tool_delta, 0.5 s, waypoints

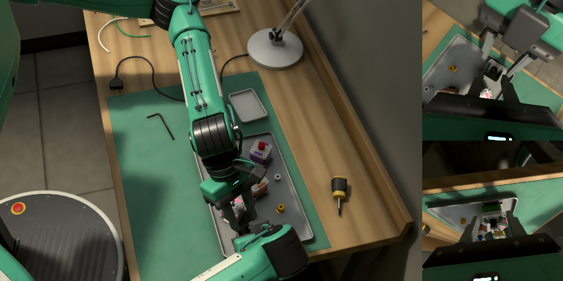R 95 1034 529, -17 82 54, -95 0 -31, 57. L 78 1012 562, 31 88 -35, -77 2 -64, 37. Base. Camera 1087, 1 80 60, 100 -1 0

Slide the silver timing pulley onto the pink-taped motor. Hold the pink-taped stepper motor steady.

R434454502492509485479 L436494456520514464521 B500500500
